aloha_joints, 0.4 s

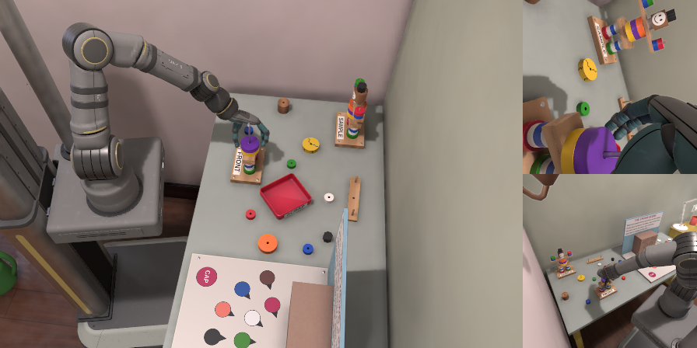R joints -89 24 -57 127 -45 23 66, 429 133 876, 3 -38 -92, 100 6 1, 60, tips 12 3 104, 18 75 105, 3 76 105. Torso joints 507. Base. Camera 399 -717 1961, 4 56 -83, 100 -8 -1
[-1.552, 0.424, -1.002, 2.215, -0.787, 0.408, 1.160, 0.75, 0.012, 0.003, 0.104, 0.018, 0.075, 0.105, 0.003, 0.076, 0.105, 0.507, 0.000, 0.000, 0.000]

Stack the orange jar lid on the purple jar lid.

[-1.670, 0.120, -1.084, 2.154, -0.868, 0.695, 1.039, 0.78, 0.012, 0.002, 0.104, 0.018, 0.077, 0.105, 0.003, 0.077, 0.105, 0.507, 0.000, 0.000, 0.000]
